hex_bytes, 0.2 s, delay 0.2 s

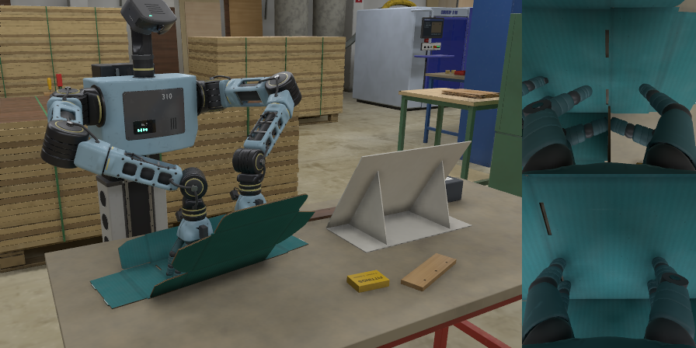R -163 574 1127, 0 100 0, 80 0 60, 112, tips 18 -66 131, 19 66 131, -19 66 131, -19 -66 131. L -23 548 1231, 4 100 -5, 81 0 59, 61, tips 19 48 131, 19 -29 124, -19 -7 106, -19 7 106. Base. Camera 1388, 0 28 96, 100 0 0

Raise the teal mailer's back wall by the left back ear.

80080080080080080019880A80180C80080080080080080080080080085D8018317D98DD80072E800800800800800800800800800800800800800800800
